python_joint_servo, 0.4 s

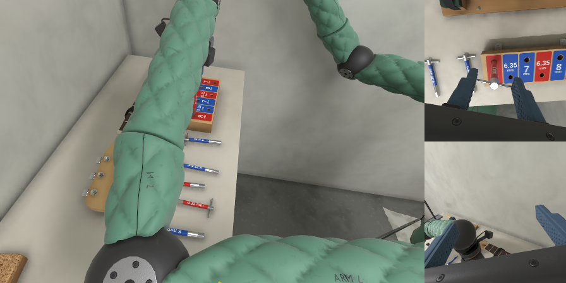R joints 76 2 -31 77 -85 62 -28, 879 210 460, 5 100 -7, 100 -6 -1, 110. L joints 87 57 -71 104 88 -105 -106, 771 361 149, 5 3 -100, 47 -88 0, 49. Torso joints 482. Camera 323 673 527, 50 -45 -74, -61 -79 8
right.servo_j([1.318, 0.040, -0.548, 1.352, -1.488, 1.080, -0.482])
right.gripper.move(0.110)
left.servo_j([1.513, 0.994, -1.238, 1.816, 1.541, -1.836, -1.851])
left.gripper.move(0.049)
torso.move(0.482)

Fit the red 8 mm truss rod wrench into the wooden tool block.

left.servo_j([1.499, 0.997, -1.240, 1.822, 1.533, -1.823, -1.851])
left.gripper.move(0.040)
